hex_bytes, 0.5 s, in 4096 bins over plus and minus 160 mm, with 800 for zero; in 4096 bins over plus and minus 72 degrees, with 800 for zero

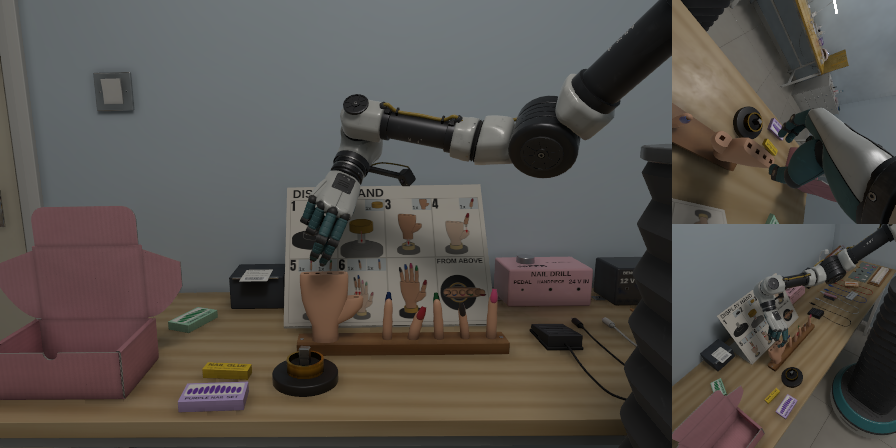R -28 204 837, -42 91 3, -8 0 -100, 44, tips 15 17 124, 24 77 125, 6 77 125, -10 40 66, -21 39 59. Base. Camera 387, 0 18 98, 100 2 0

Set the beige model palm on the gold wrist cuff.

8217D58277ED7F27D487A800800800800800800800800800800800800800800800800800800
